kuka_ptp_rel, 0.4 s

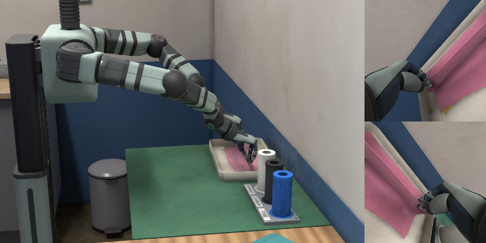R joints 80 16 65 70 29 38 -46, 645 -82 55, 20 0 -98, 98 1 20, 0, tips 12 33 105, 20 39 104, 3 40 107, -10 38 102. L joints 84 21 59 74 26 36 -43, 643 124 55, 20 0 -98, -98 -2 -20, 0, tips 12 -33 105, 17 -42 106, 2 -39 106, -11 -38 102. Torso joints 806. Base. Camera 193 -1883 780, 11 95 -30, 99 -12 -1

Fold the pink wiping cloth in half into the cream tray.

R: PTP_REL {A1 -0.15, A2 -0.07, A3 0.03, A4 0.05, A5 0.34, A6 -0.05, A7 0.21}
L: PTP_REL {A1 -0.27, A2 0.02, A3 -0.24, A4 0.17, A5 -0.37, A6 0.31, A7 0.01}
